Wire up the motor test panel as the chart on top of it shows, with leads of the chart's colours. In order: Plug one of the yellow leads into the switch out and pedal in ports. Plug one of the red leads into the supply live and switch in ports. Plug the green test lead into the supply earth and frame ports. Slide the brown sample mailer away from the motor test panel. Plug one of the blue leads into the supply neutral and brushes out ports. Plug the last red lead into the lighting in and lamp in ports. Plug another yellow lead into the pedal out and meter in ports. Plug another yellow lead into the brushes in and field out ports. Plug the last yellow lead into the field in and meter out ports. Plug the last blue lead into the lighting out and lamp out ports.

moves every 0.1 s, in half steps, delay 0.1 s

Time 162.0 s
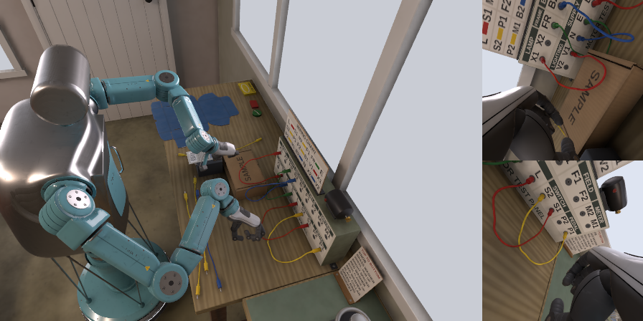C547 R505725373500591458600498497014t518527607i517567608m506544574e448698327 L483724468490590541404502472013t517473606i518433607m507457574e424663500

B440481501
B445482501
B451484501
B459487500
B468490500
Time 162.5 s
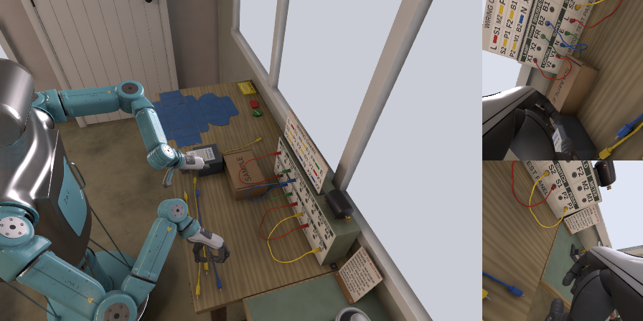C547 R479725355500591458600498498014t518527607i517567608m506544574e424698310 L456724450490590542404502472013t517473606i518433607m507457574e399663483

B478493501
B488496501
hold
hold
hold
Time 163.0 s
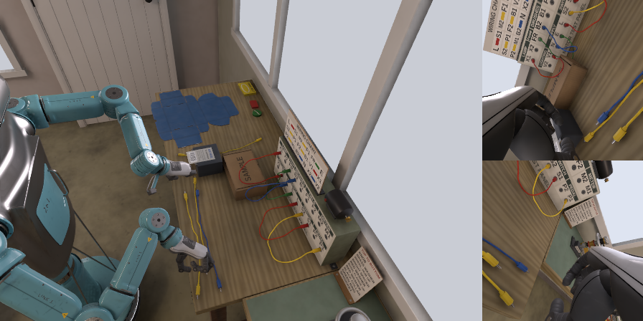C547 R472725350501591458600498498014t518527607i517567608m506544574e418698307 L449724445490590541404502471013t517473606i518433607m507457574e393663479

hold
hold
hold
hold
R500528498 L500528498
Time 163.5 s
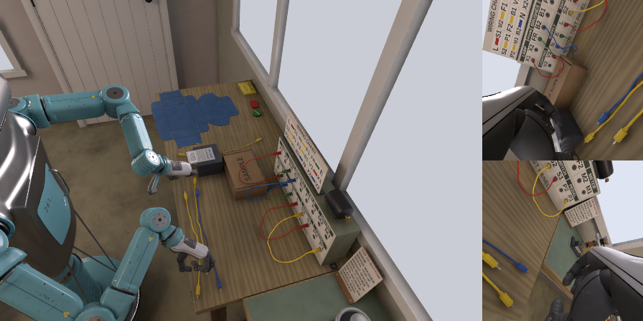C547 R472725351500591458600498498014t518527607i517567608m506544574e418698307 L449724445490590541404502471013t517473606i518433607m507457574e393663479

R498558499 L500558498
R497586497 L497588497500500498500
R497600497 L497600497e497554480
R497604497 L497604497500500498500e496554476
R497596497 L500596498e496552474
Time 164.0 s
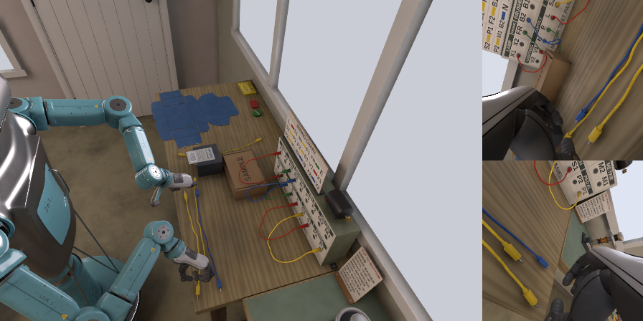C547 R472746350500590457600499497014t518527607i517567608m506544574e412705306 L449746445490590541404503471013t517473606i518433607m507457574e393675475

R500576498502498500500 L500576498e495542479
R500552500 L500552500
R500526500 L500526500
hold
hold
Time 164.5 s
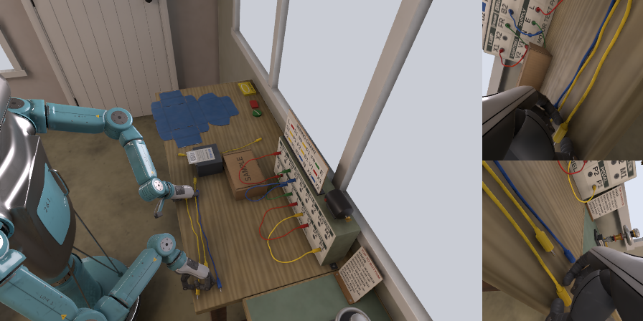C547 R472758350501591458600498498013t517527606i517567607m506544574e409708307 L449758444491591541404503471013t517472606i518434607m507457574e392682471

R500506500t500502500i500497500 L500508500500502500500t501498501i500502501
R500510500t501505500i501495500 L500510502500504500500t501495501i500504501
R500510498498500500500 Li500504501
Ri501496501 Li500505500
Ri500496501 Li500505500
Rt501502501i500496501 Li500505500
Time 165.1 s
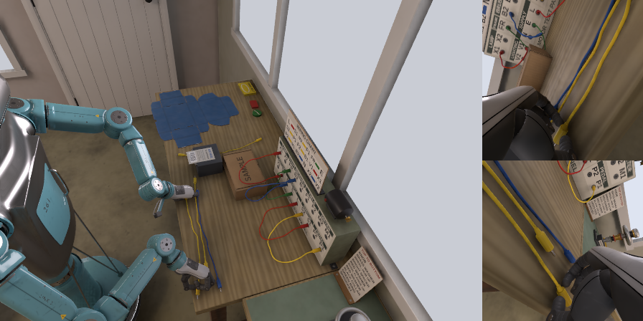C547 R472758349502591458600497498007t517531606i518562607m506544574e409708307 L449758444492591541404504473006t516468606i518438607m507457574e392682472

Rt500502501i500496501 Lt501498500i500504500
Rt500503501i500496501 Lt501497501i500504501
Rt501503500i501496500 Li500504501
Rt501503500i501495500 Lt501499500i500501500
Rt501501499i500498499 L496512501t502493496i501507496m500500498
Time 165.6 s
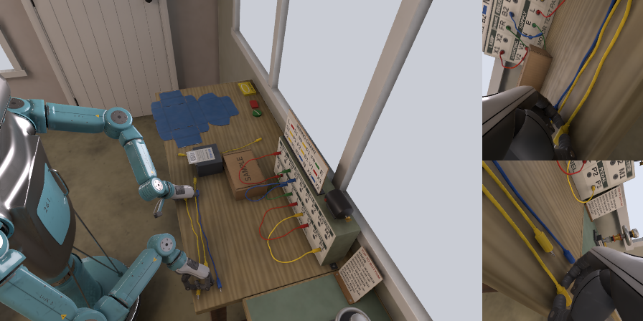C547 R472758349502591458600497498002t517534606i518559607m506544574e409708307 L449758444492591541404504473002t516466606i518442608m507457574e392682472

Rt501507496i501492496m500500497 Lt503488493i503512493m500500497
R496506499t502513493i502487493 L496506501t503487493i503513493m500500497
R496484501t502512494i502488494m500500497 L496490499t502488494i501512494m500500497
R497462503500498500500m500500497 L497470497500502502500t502489495i499511495m500500497
R497442513500486498500t502510495i502490495m500500497 L500444500500506500500t502490496i501510495m500500497
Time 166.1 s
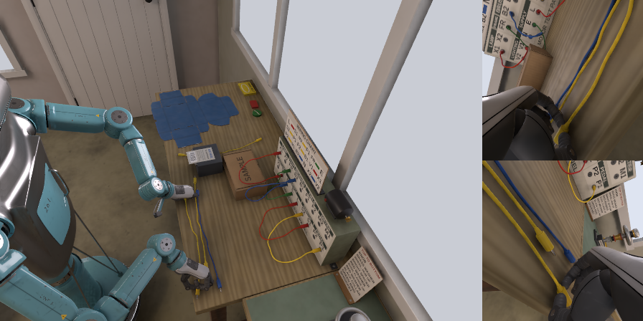C547 R472756350501591458600498498001t517534606i518558607m506544571e410707306 L449757445492591541404503473001t517465605i519442607m507457570e392680473

R493444522500474500500t501506497i501493497m500500497e512476481 L498430499500510498500t501495497i500506497m500500497e503454528
R491456529500468500500t501504498i501495498m500500497 L500424498500520498500t501496498i501505498m500500497e499446535
R490470533500464500500t500504498m500500497 L500422498500526500500t501494497i501506497m500500497e494446541
R491476537500462500500m500500497 L497424497498530500500i502507496m500500497e490448544
R490478535499462502500m500500497 L497426497498532500500t501492496i502508496m500499498e488448542
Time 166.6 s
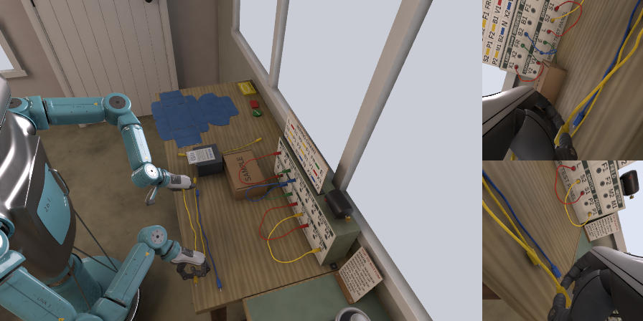C547 R470744357513591460597497524002t518534606i518558608m506544566e412702302 L449738444500591541401505489002t518466606i519442607m507457565e391667483

R492478533499462502500 L499428496500532500500t501491495i502509495e484446541
R492478533500464500500m500501499 L499428496500532500500t501490495i501510494m500499499
R490480533500464500500 L499426496498532500500
R490480535500462502500 L500426498498532500500t501489495i500511494
R492480535500462502500 L500428498498532500500i501511494
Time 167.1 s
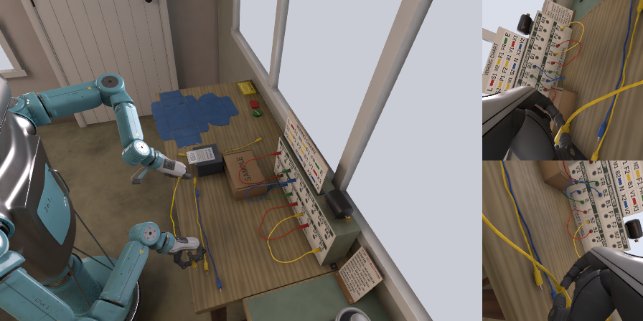C547 R468738367526590466581499559002t517534606i519558608m506545563e413699299 L449716443513591538402505521002t517466606i518442607m507455563e385654493

R492480533500464500500 L499428496500532500500e474456529
R492480533500464500500 L499430494500532498500e473452525
R492478533500462500500 L499436490498532499500
R492480533500462502500 L500456484498532500500
R492480533500462502500 L502480477498532500500
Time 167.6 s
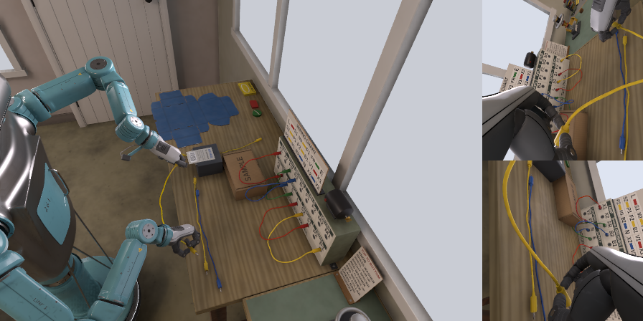C547 R466733375535590475559499581002t517534606i519558608m506545563e416695298 L449700441524592533412506547002t517466606i518442608m507455563e379644499

R494480533500464500500 L503516479498532500500
R494480533500464500500 L500548485498532499500
R492480533500462502500 L500568492500532498500
R492478533500462502500 L501572496500532498500
R494480533500462500500 L499574496498532500500
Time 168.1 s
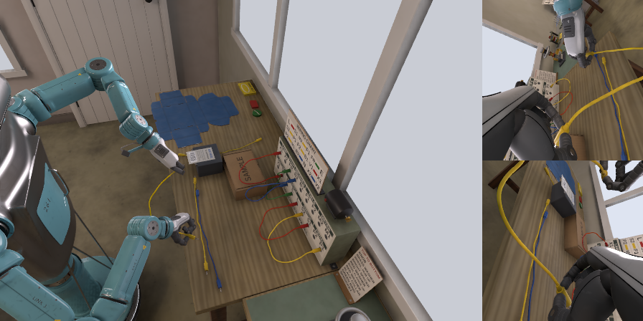C547 R464728384541591488528499596002t517534606i519558608m506545563e419690298 L450709436533592524429507570002t517466606i518442608m507455563e378652501

R494480533500462500500 L498574499498532500500e499526502
R494478533500464502500 L500574498498532499500
R492478533500464502500 L500574498498532499500
R494480533500462500500 L499572496500532500500
R493482531500464500500 L499568496500530500500
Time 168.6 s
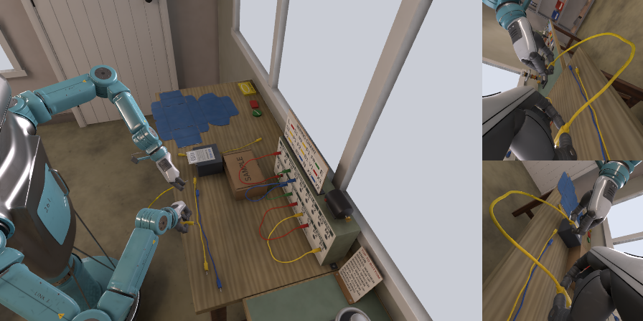C547 R462722394542591503495500600002t517534606i519558608m506545563e423686302 L450729435538592512453508588002t517466606i518442608m507455563e379657500

R496484524498472500500 L500554498498524500500
R496488517498478500500 L500538500498518500500
R497494511500488502500 L502518500
hold
L500500500500500500500
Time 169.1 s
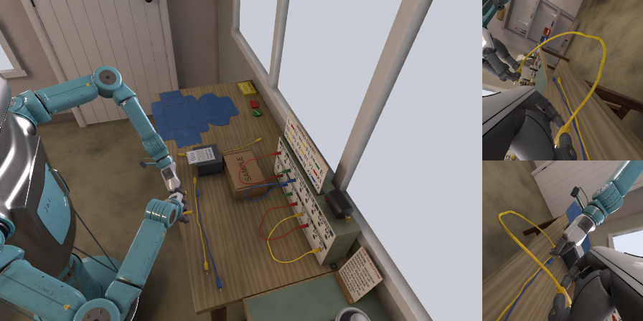C547 R461719399540591511475500597002t517534606i519558608m506545563e426684305 L450740434539592505468509594002t517466606i518442608m507455563e384653494

hold
hold
B502499500
B506494500
R502500500 L500502500 B512487500
L501502498 B518480500
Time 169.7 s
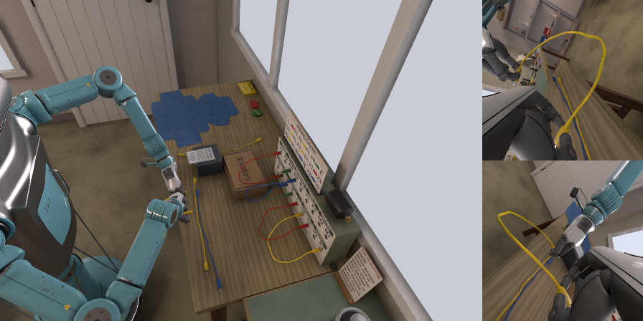C547 R463719398540591510475500597002t517534606i518558608m506545563e429684303 L452739434540592505468509594002t517466606i518442608m507455563e387653493

B524474500
B530467500
B535462500
B538458500
B541454500
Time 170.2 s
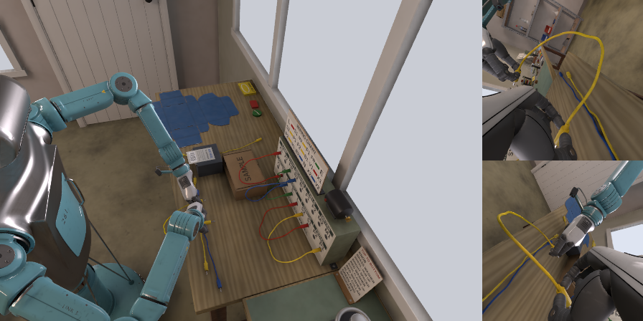C547 R483719386540591511475500597002t517534606i519558608m506545563e450684291 L472739422540592505468509594002t517466606i518442608m507455563e409653480

B544452500
B546450499
B546450499
B546450500
B544452500
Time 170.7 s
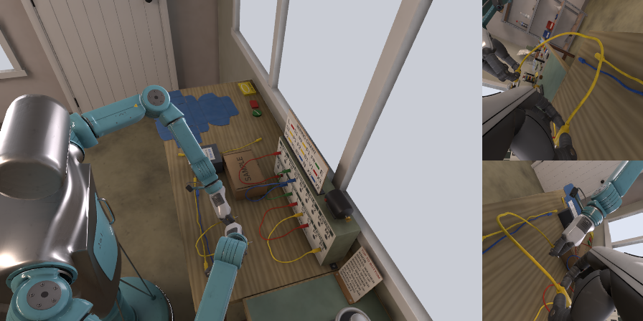C547 R514719367540591511475500597002t517534606i519558608m506545563e482684272 L503740403539592505468509594002t517466606i518442608m507455563e441653461

B542454500
B539457500
B535462500
B530467500
B525473500
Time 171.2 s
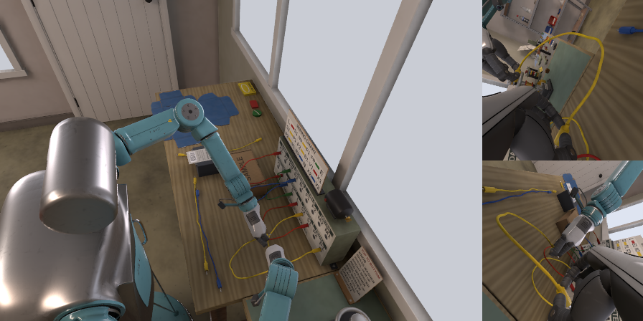C547 R544719350540591511475500597002t517534606i518558608m506545563e508684256 L533740385539592505468509594002t517466606i518442608m507455563e467653446

B519479500
B513486500
Lt500489495i502512493 B506493500
hold
hold
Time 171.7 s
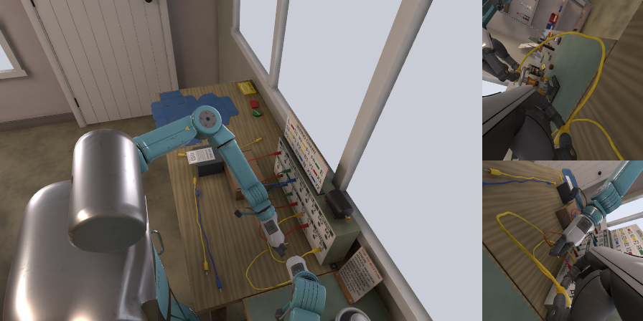C547 R551719345540591511475500597002t517534606i518558608m506545563e516684252 L541740381539592505468509594002t516466606i518443608m507455563e475653441

Rt500503499i501495497
hold
hold
hold
hold
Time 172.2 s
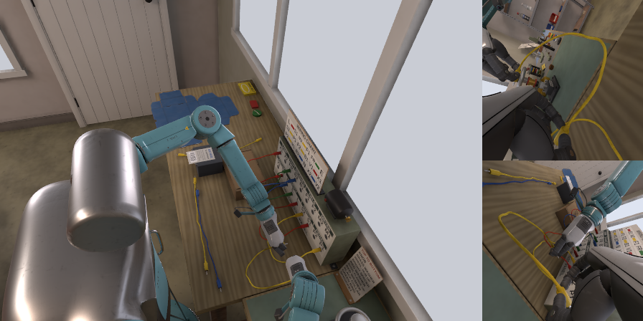C547 R551719345540591511475500597002t517534606i519558607m506545563e516684252 L540739381540592505468509594002t516466606i519443608m507455563e474653441

hold
hold
hold
R516500504 L484480496
R532500511 L476462494
R548498519 L494462501e487484514
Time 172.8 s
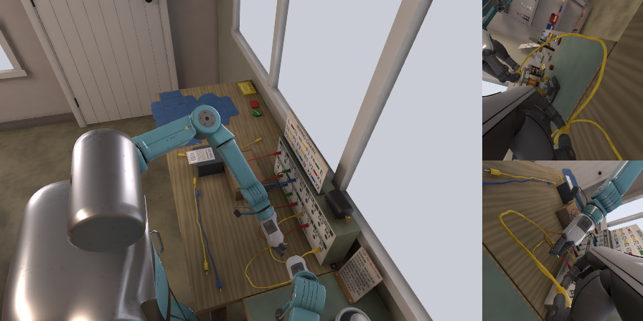C547 R554719346540591511475500597002t517534606i519558607m506545563e517684254 L539737380540592505468509594002t516466606i519443608m507455563e471654445

R555500521 L523476509e508472490
R545500515t500504499i501495497 L547500513e515504484
R529500509t500505498i501493496 L558520518
R520498507500500498500t500504498i501495496 L559530520
R512500505t500503499i501495497 L564534523501500498500
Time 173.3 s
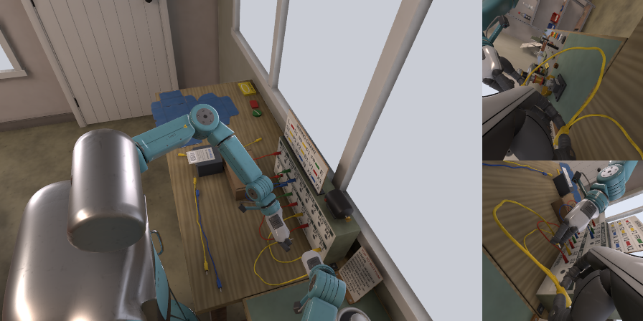C547 R564719350540591510475500597002t517534606i518557607m506545563e520683261 L549736384539592505468509594002t516466606i519443608m507455563e473661442

R504500501 L569536520
L562532517
L547524515
L527512510
L509504504500500500500
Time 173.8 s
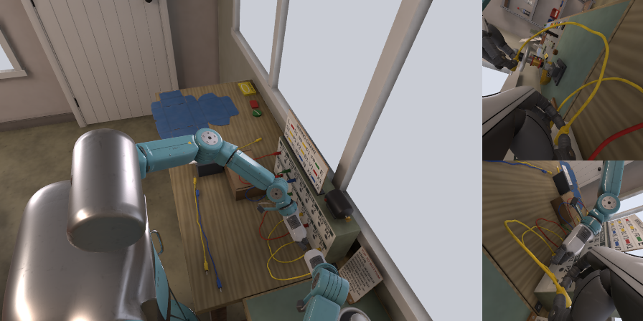C547 R565719351540591510475500597002t517534606i518557607m506545563e520682262 L562743388540592505468509594002t516466606i519443608m507455563e476675434

hold
hold
hold
hold
L504500499501498496500
L508498500502494493500
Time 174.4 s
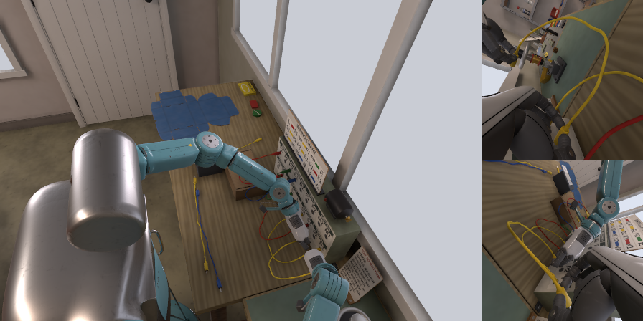C547 R565719350540591510475500597002t517534606i518557607m506545563e520682262 L563743389540592505468509594002t516466606i519443608m507455563e476676434

L509498502502492493500
L509498502501492496500
L509498502501496498500
L511498501
L511500503
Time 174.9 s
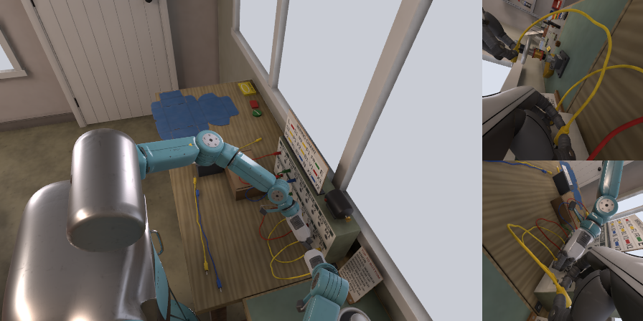C547 R565719350540591510475500597002t517534606i518557607m506545563e520682262 L565743389544590509464509593002t516466606i519443608m507455563e477674433

L511500503
L511500503
L513498503
L511500503
L500500500
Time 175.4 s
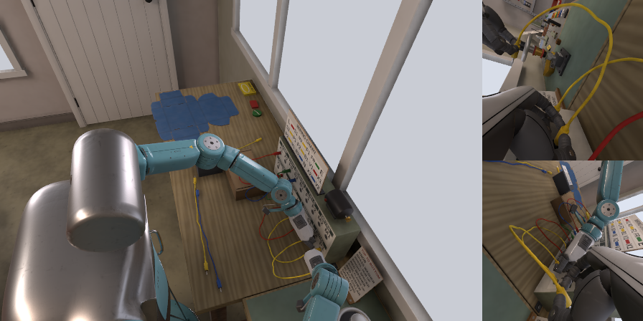C547 R565719350540591510475500597002t517534606i518557607m506545563e520682262 L568743389543590509464509593002t517466606i519443608m507455563e478676431

hold
L498500500
hold
hold
hold
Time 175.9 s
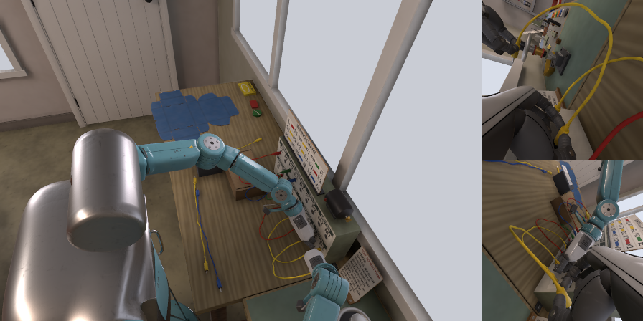C547 R565719351540591510475500597002t517534606i518557607m506545563e520682262 L567743390544590509464509593002t516466606i519443608m507455563e478676432

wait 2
L501500504t503487493i503513491
L504500509498500500500t504482490i504517488
L509498510i504517487
L516498513t503481489i504518487
L517498512
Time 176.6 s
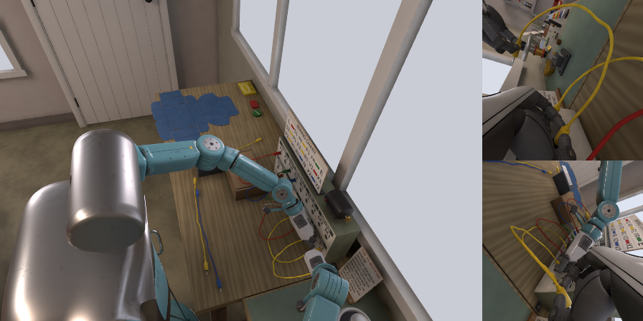C547 R565719350540591510475500597002t517534606i518557607m506545563e520682261 L568743390543590507464509593002t517465606i519443607m507455563e478677431

L520496514t502481490
L516498515
L515498519
hold
L515498519501496498500t502481489i503518489
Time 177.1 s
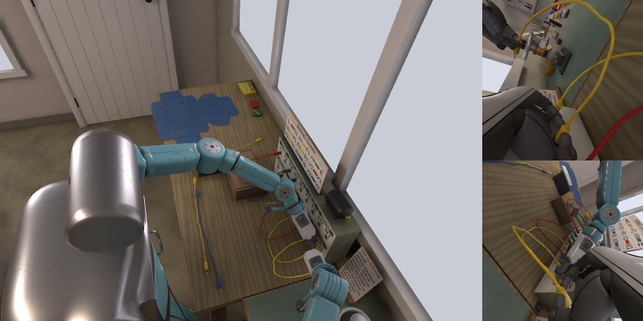C547 R565718350540591510475500597002t517534606i518557607m506545563e520682261 L569743390543590507465509593001t518465606i519442607m507455563e478678429

hold
hold
hold
L517500516
L520500515
hold
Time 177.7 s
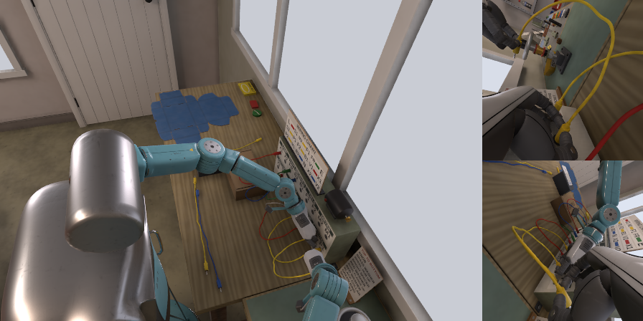C547 R565718350540591510475500597002t517534606i518557607m506545563e520682262 L569743391543590508465509593001t519465605i519442608m507455563e479678428

hold
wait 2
L514500513t500490496i501510495
L509500510500498498500t499500500i500501500
L506500507t500501500i500499500
L501500504500500500500t500502501i501499500
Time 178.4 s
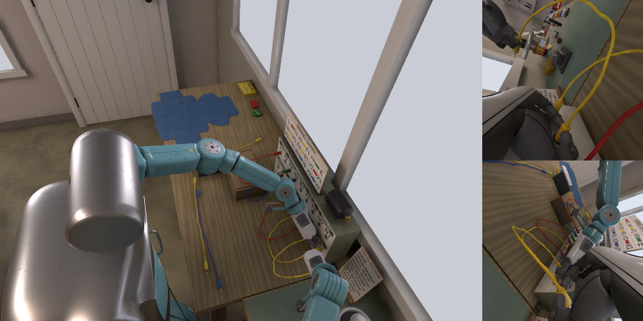C547 R565719350540591510475500597002t517534606i518557607m506545563e520683262 L570743391543590507465509593002t520465605i519441609m507455563e478678429

L496496499t500503501i500498500
L489488497t500504502i500498500
L478470495i500498499
R498500500 L468452498t500502499i500498499m500500501
R485500506 L451438508500490502500t499500499i499498499m500501505e480416559
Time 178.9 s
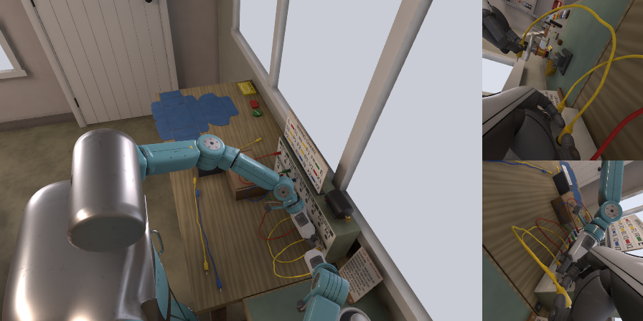C547 R565719351540591510475500597002t517534606i518557607m506545563e520683262 L567739390543590508465509593007t520469607i519438608m507455563e476673435

R474500511 L435434521501480504500i499499500m500502507e474382560
R468500520 L431444530500474506500t498500500m500501507e469384549
R468502529 L434458533498474507500m499500506e463426542
R475504541 L437464537500470506500t499500501e449466550
R492502558 L433456544500466506500e438486555
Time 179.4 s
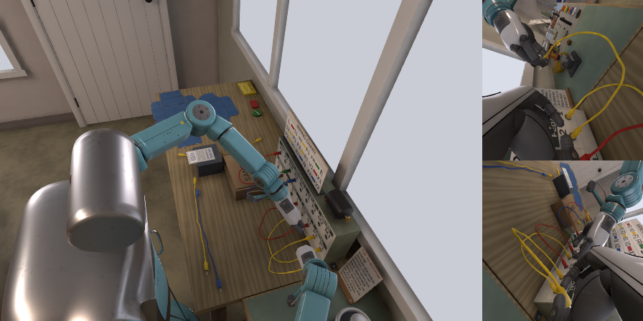C547 R558719355540591510475500597002t517534606i518557607m506545563e520684264 L550725397538591516448507585007t518469606i518437608m506457572e466650449

R506500566 L428448549501462506500m500500501
R517502568t500504498 L426448550501462506500
R522506563 L426450550501462506500
R528506555 L426452550501462506500
R529506542t500506498i501494497 L431456546501464506500
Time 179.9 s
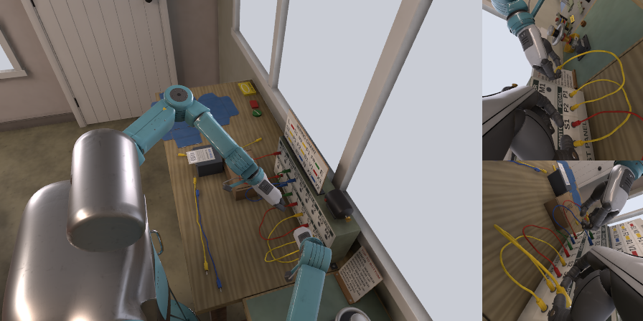C547 R561720372540591510475500597002t517534606i518557607m506545563e521683282 L531711410527592528422504563007t518469607i518437608m506457574e447647462

R529508526t500507497i502493496 L445464536501470506500
R523508511 L463476526501480506500
R513506503t500505498i501494497m500501499 L483488513
Rt500503499i500496498
hold
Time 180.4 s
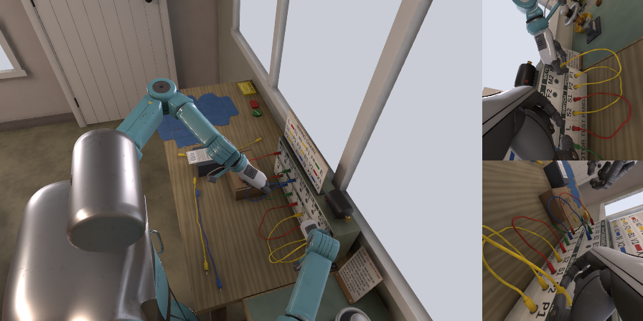C547 R566722377540591510475500597002t516534606i519558607m506545563e521682288 L520704417518593533412501547007t518469607i518437608m506457574e439646464

hold
hold
hold
R504500499499498504500
R506498500497496511500
R509496504
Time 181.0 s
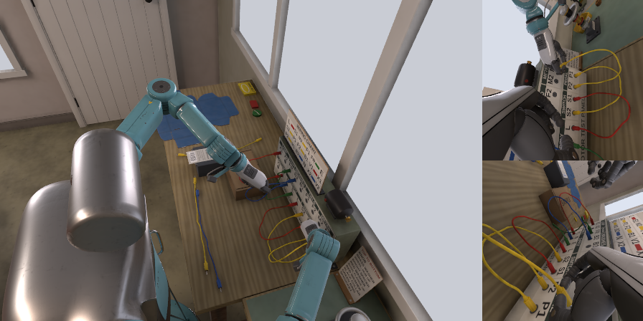C547 R567722377538592510474500597002t516534606i519558608m506546562e521681289 L520704417518593533412500547007t518469607i518437608m506457574e440646464

R507498504499498504500
R509498502500500502500
R509498502
R511500503
R511500503
